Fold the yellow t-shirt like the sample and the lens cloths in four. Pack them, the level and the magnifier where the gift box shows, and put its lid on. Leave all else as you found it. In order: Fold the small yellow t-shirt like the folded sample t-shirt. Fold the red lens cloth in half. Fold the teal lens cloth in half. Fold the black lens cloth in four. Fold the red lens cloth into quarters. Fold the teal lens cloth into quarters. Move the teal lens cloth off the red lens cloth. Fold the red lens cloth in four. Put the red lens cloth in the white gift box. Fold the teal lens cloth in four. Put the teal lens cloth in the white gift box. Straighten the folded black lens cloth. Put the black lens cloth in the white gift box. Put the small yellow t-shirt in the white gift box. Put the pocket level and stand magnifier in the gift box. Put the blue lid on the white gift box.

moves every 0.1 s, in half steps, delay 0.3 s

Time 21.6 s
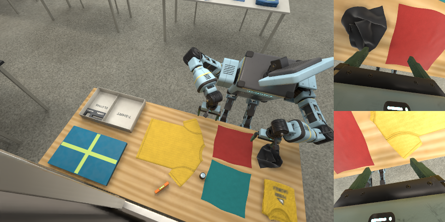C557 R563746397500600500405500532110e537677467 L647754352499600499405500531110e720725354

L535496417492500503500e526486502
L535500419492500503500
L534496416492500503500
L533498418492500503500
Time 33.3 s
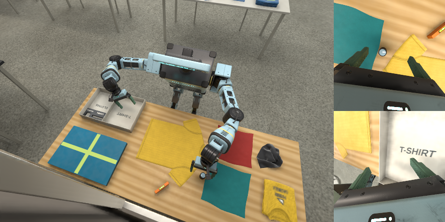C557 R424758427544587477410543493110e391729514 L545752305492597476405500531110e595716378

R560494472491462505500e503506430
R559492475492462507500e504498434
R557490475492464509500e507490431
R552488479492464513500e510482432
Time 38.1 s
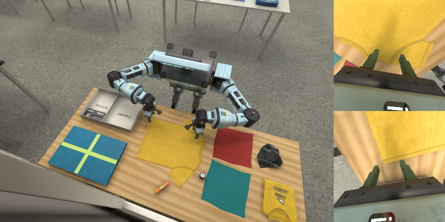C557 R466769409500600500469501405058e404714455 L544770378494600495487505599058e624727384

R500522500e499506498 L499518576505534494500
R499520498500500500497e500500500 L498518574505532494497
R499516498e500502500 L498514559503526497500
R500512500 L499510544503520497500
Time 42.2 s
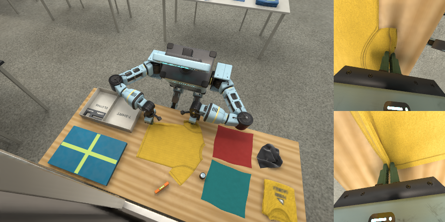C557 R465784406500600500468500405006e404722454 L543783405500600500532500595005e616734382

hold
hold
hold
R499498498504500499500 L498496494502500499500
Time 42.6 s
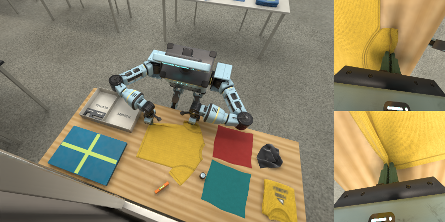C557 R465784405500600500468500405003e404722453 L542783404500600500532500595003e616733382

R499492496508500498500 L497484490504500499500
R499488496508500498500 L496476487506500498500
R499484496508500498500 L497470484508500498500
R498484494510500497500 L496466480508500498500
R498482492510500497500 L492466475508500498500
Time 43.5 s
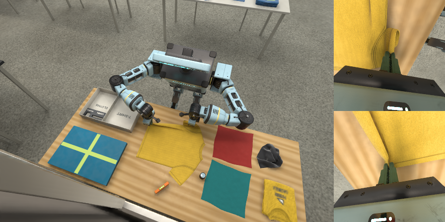C557 R464779403504599510469510406003e406721451 L541773398502600508531491595003e615729381

R496484487513500496500e514490485 L487472452509500495500e475480493
R495486485513500496500 L485478448509500495500e477474495
R496488482513500496500 L482482445510500497500e475470495
R497492484513500496500 L484488442511500496500e469480495
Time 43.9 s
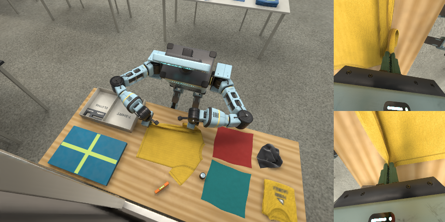C557 R463776400507598519469521407003e408720448 L538766389505599516531483594003e612726380

R495494485513500496500 L484494442511500496500e465488494
R493496483513500496500 L482502443510500497500e461478496
R495500485513500496500 L484508444510500497500e456486495
R497502484511500496500 L485512446510500497500
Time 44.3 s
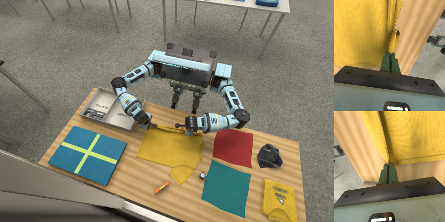C557 R462773397510595529470531410003e412719444 L534762377508597524531474592003e606721379

R498508486513500496500 L487520452510500497500
R496508487513500496500 L486524456510500497500e456502499
R496510489511500496500 L487528460509500495500e450496501
R497512490511500496500 L488528464507500496500e453506503
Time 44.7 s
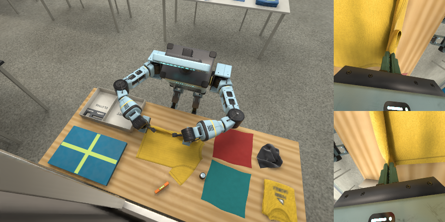C557 R461773393514591540471542414003e417721439 L530765363510594533530466589003e595720378

R497512490510500497500 L493530471508500498500e456516501
R498514492510500497500 L494532475508500498500
R498512494510500497500 L493528479508500498500
R499512496510500497500 L495528485506500498500
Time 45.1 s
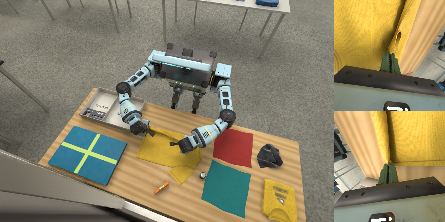C557 R460775391516587547472549418003e420723436 L528770356513591538529460587003e586720378

R499510496508500498500e515502489 L496526489506500498500
R499510496506500498500e512498492 L498522492506500498500
Re506500494 L498512494
R500502500 L499506498
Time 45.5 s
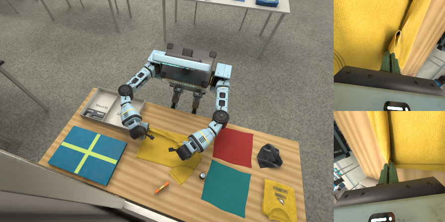C557 R460778389518583553473556421003e423725433 L527776352514589543528455585003e578724379

hold
hold
R500500500502500499500
R500500500502500499515 L500500500500500500515
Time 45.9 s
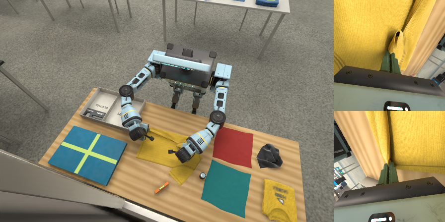C557 R460779389518582554474557422003e425725432 L526779351514588545528453584003e574727380

R500500500498498501513 L499498498497500499513
R497500499496498501519 L499496496494500500522
R496498493489498504500 L498496492490500503500
R496498489481500506520 L498496486489500504515
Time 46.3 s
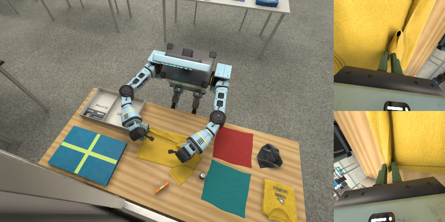C557 R460779389518582554474558422018e425725432 L527779351514588545528453584016e574727380

R496496480475500508500 L493496477483500505500
R493496473471500509523 L492494469475500508503
R492492467470500510500e485478513 L492492463471500509500
R493488464470500510500e490472509 L491488459471500509500
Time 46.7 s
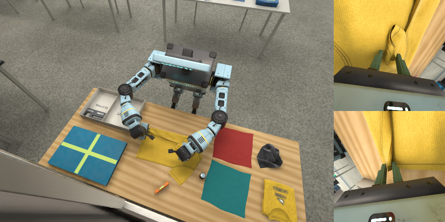C557 R459779387515588546473548417016e423724434 L526778348513592538529460587037e576725379

R494480462470502510500 L492478456471500509500
R494472462468502510500 L495470458473500509500
R496462468468500510500 L499468465475500508500
R498458473470500510500 L501466470480500509500e525470500
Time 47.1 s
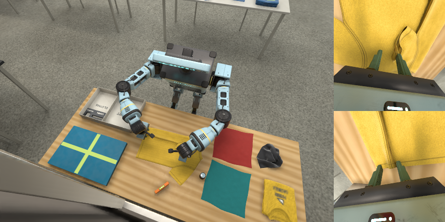C557 R458776380508597524470526408039e420719436 L524775340506598517531481593040e580722379

R500472485481500506500 L501478483487500506500e517478501
R501492496 Le506492500
hold
R500502500500500500500
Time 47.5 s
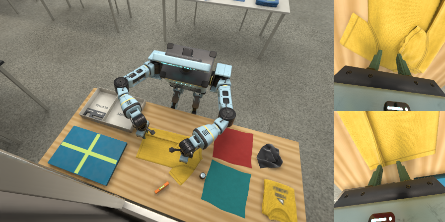C557 R457768373501600501469501405039e417713439 L524768332500600500531500595040e586715379

L500498500
R500498500
hold
B504500500
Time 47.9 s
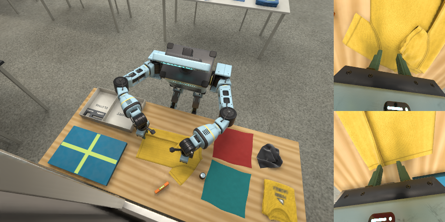C557 R457768373500600501469501405039e417713440 L524768332500600500531500595040e586715379

B516500500
B532500499
B545500499
B551500499
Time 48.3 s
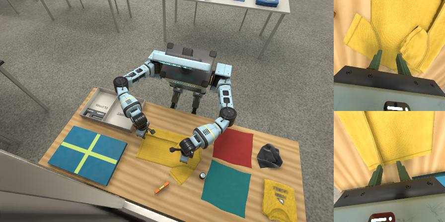C557 R457768372500600500469500405039e417712439 L524768332500600500531500595040e586715378

B547500499
B536500499
B519500499
hold
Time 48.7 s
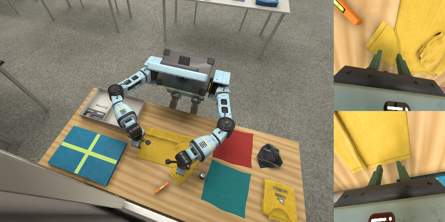C557 R449769351501600501469501405039e410713418 L516769310500600500531500595040e578715356

hold
hold
hold
hold
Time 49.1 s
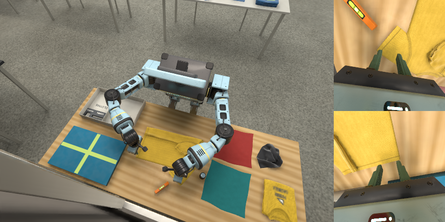C557 R447768346501600501468501405039e408713413 L514768305500600500532500595040e576715351

hold
hold
hold
hold
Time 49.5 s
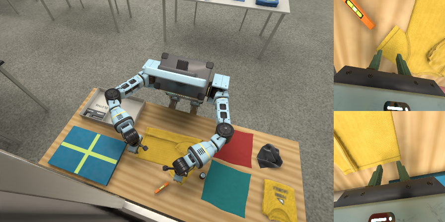C557 R447768347500600501469501405039e408712414 L514768306500600500531500595040e576715352

R499508498 L499508498
R501516496500500500503 L501516496
R501528491 L502526493
R500534487500500500494 L501532491
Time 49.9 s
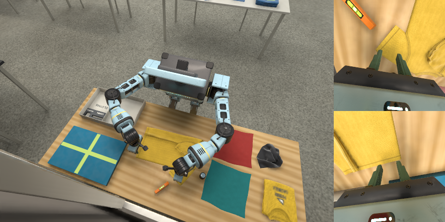C557 R447768347500600501468501405039e408712414 L514768306500600500531500595040e576715352

R498538488 L501534491
R499536490498500501500 L501534491
R499538492 L501536491
R499536492 L503534495
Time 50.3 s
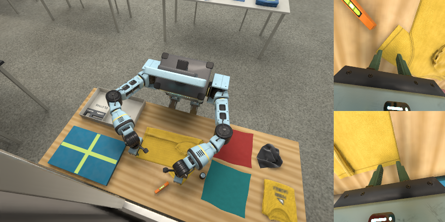C557 R447775345500600501469501405036e409716412 L514774304500600500532500595040e576718352

R501530496 L501528497
R500520500500500500503 L499520498
R500510500 L500512500
R499506498500500500495
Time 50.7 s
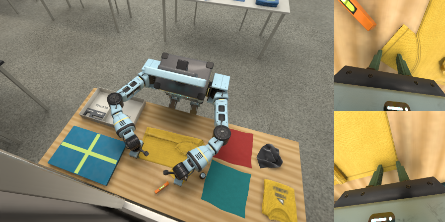C557 R447783343500600500469500405036e411721411 L515782303500600500531500595040e574723352

hold
hold
hold
hold
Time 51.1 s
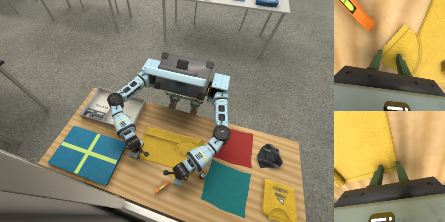C557 R447784343500600500469500405034e411721411 L515782303499600499531501595040e574723352

L500508500
R500504500500500500493 L500504500502500499490
R501504502 L501504504502500499490
R501504504500500500490 L502504506502500499493
R502504506e497494503 L502504508
R502504506500500500492 L503504510502500499490
R502504506 L505504509
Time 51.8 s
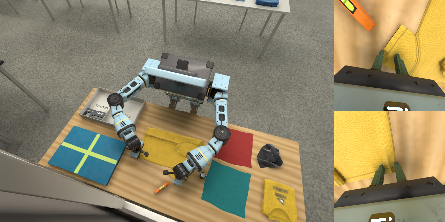C557 R448784343500600500469500405027e410721411 L515782303500600500531501595030e575723352

R500504506500500500495 L504504507500500500492
R501504508 L502504508
R502504506500500500496 L502504508501500497496e504496501
R502504506 L502504508e503494501
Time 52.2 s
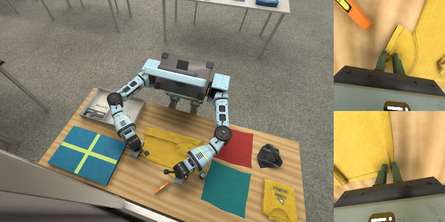C557 R448784344500600500469500405015e410720411 L515782304500600500531500595019e576723351

R501504508 L502504508502500499495e506498500
R501504508 L502504508e509496501
R501504508 L504504507e506498500
R501504504 L502504506e506504500
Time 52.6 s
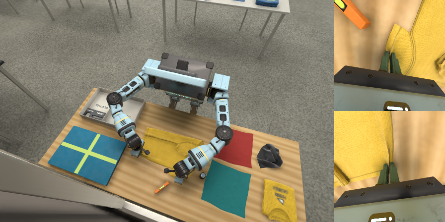C557 R448784346500600500469500405005e409720412 L516782306500600500532500595004e578722351

Le504504501
hold
hold
hold
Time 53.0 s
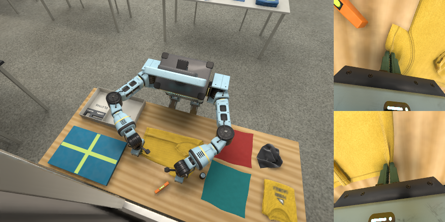C557 R449784347500600499469500405005e408720413 L516782307500600500531500595004e579722351

R501500502499500503500 L501494504498500501500
R501494502495500504500 L502484508496500501500
R501490504492500502500 L504476511494500502500
R499486504492500501500 L502470514492500502500
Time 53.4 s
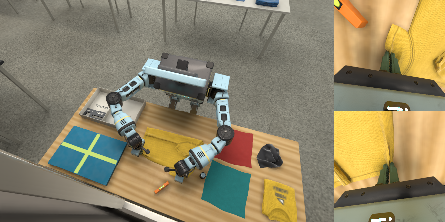C557 R449784347500600499469500405005e408720413 L516782307500600500531500595004e579722351

R499486504490500503500 L504468518492500502500
R502484506490500503500 L507466521492500502500
R502484508490500503500 L509466527492500502500
R502482508489500504500 L508466531492500502500e533470506
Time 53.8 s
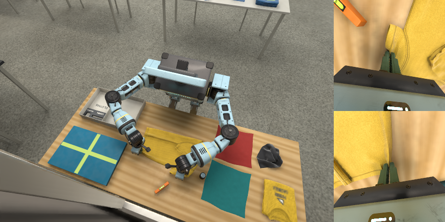C557 R449782348498600494469494405005e407719414 L517777310498600495531506595004e584719351

R503484510487500504500 L510466537490500503500e538474507
R504484511489500504500 L513468540490500503500e538480507
R504486513489500504500 L515472546490500503500e539482509
R504484511487500504500 L514472548490500503500e539480510
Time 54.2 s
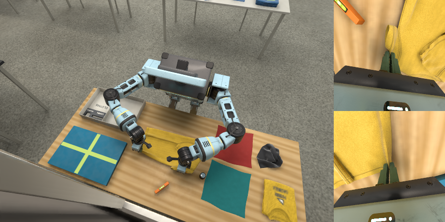C557 R449778349495599485469485406005e404717417 L519769316496599488531512594004e591714352

R502492514487502504500 L515482552490500503500e535486510
R502492514487500504500 L515486552490500503500
R502494514487500504500e492486513 L515492554490500503500
R504496513487500504500e494490513 L513496554490500503500
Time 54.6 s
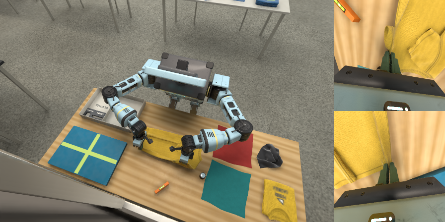C557 R450775352492597476470475408005e401715420 L522763326494598480531521593004e600710354

R504498513487500504500 L515504552489500504500
R502504514489500504500 L514510550490500503500
R502504512489500506500 L513512546490500503500
R504506511487500506500 L512518542490500503500
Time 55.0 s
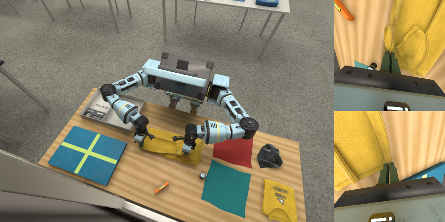C557 R451774355489593466471464411005e399713424 L525762338491596472530529591004e607707356

R503508510487500504500 L510522539490500503500
R503510510489500504500 L509524535490500503500
R501510508490500503500 L507526529492500502500
R500510506490500503500 L507528523492500502500e497508499
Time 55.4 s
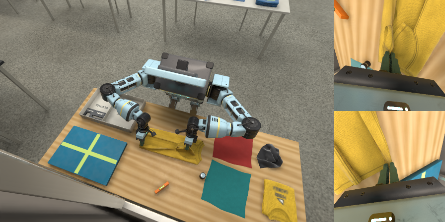C557 R452775358486589457472455415005e398714425 L528765348489593465529537588004e611709357

R501510504490500503500 L506526519492500502500
R503510503490500503500 L503524516494500502500
R501510504492500502500 L502524512494500502500
R499510503494500502500 L503520510494500502500
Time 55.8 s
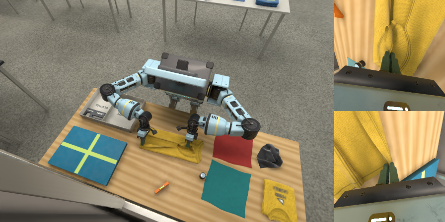C557 R452777359483585449474447420005e396716427 L530772355487590459528544585004e611711357

L502510506
hold
L500500500
hold
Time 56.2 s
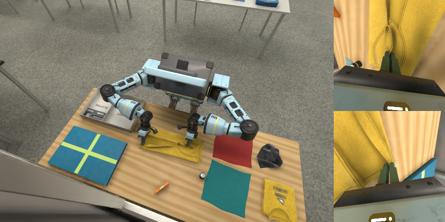C557 R452779360482582446475443422005e396718427 L531776357486588456528547584004e610714356

hold
R503500501500502500511 L501502502500500500514
R503500503504502499528 L501502504502500499529
R504500507511500496500 L502500508508500498500
R504500513519500494509 L504498513513500496513
R507500521525500492500 L507498523519500494500
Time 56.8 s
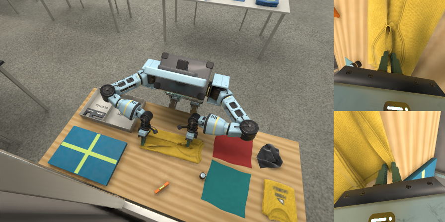C557 R453779360482582446474443422020e396718427 L531776357486589456528546584017e610714356

R509498527529500491503e505484496 L511498528523500493503
R512496532530500490500e503484497 L513498534527500491500
R513492534530500488500e502486499 L516494535530500490500
R512478536530500488500e500486500 L516482535530500490500
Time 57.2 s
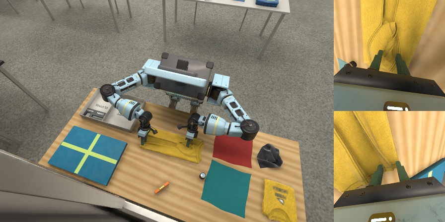C557 R454779364486590460471457414040e397716426 L532776361489594466529535589040e611714356

R509464535532500490500 L517472532527500491500
R510452530534498489500 L522462522525500492500
R509444522530498490500 L522454510521500493500
R506464513519500494500 L516472503513500496500
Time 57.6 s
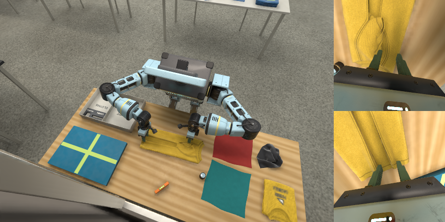C557 R457775372495599485468484407040e397712426 L536772369497599490531511594040e613712357

L504490501
hold
hold
hold
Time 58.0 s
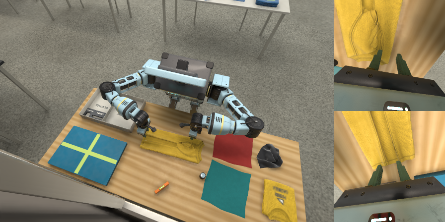C557 R458767375500600500468500405040e398710425 L539766371500600500531500595040e616710359

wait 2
Le499510498
Le501524496
R500498500 Le500528494
R490496503500502500500 L491502499500494500500
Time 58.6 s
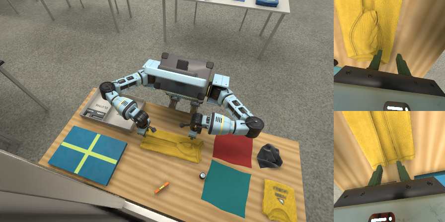C557 R458767375500600500468500405040e398710425 L539766371500600500531500595040e615710358

R480492509500506500500e487494519 L477500499500486500500
R466488517500512500500e481488531 L460498500500478500500
R456484525500516500500 L448498500500470500500
R450482527500516500500 L444500501500466500500
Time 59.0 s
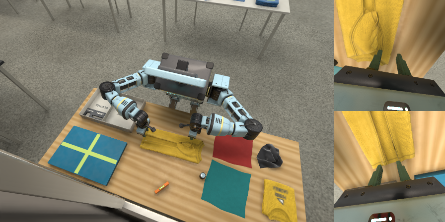C557 R457766376500600500467500406040e398710426 L538766370500600500528500596040e615714357

R450480527500516500500 L442498502498464501500
R452480526500518500500 L441498500498464501500
R452480526502518499500 L441498500500466500500
R449480525502516499500 L443498500500466500500
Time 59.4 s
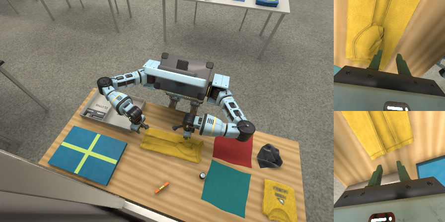C557 R447763381500600499457499410040e393708435 L526766371500600500506500600040e604713354

R450480527500516500500 L443498500500466500500
R450480527500516500500e484498549 L441498500500466500500
R452482526501516502500e486494549 L442500502500466500500
R452480526501518502500 L442498502498464501500
